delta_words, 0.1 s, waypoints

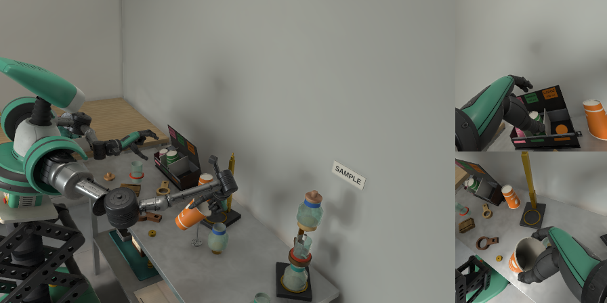R -17 851 1222, -69 71 13, 58 44 69, 77, tips 15 2 125, 23 94 125, 7 93 125, -9 41 61, -21 40 55. L -258 829 1605, 75 57 34, -33 77 -55, 84, tips 15 3 125, 24 -96 125, 7 -96 125, -10 -41 66, -21 -39 60. Base. Camera 1795, 4 45 89, 100 -10 0

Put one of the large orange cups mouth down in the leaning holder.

R left 30 up 10 away 60 tipaway 2 cw 3 tipleft 14 close 15t500504501i500498500m500499500r500499501l500500500 L left 20 near 40 tipaway 8 cw 8 tipright 9 close 1t500500500i500500500m500500500r500500499l499500499 B499500500
